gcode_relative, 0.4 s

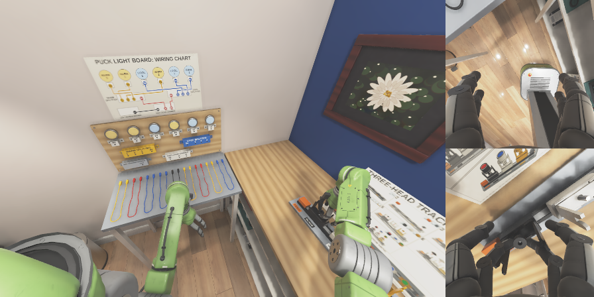R 588 -385 98, 0 0 -100, -100 4 0, 86, tips 18 -51 147, 18 51 146, -18 19 148, -18 -19 147. L 390 243 78, 0 0 -100, 0 -100 0, 126, tips 18 74 147, 18 -74 147, -18 -74 147, -18 74 147. Base. Camera 118 18 783, 77 17 -62, 22 -98 0

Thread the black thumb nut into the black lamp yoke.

T1 G91 G1 X0.0 Y-0.7 Z-5.4 A0.0 B0.0 C0.0 S85.4
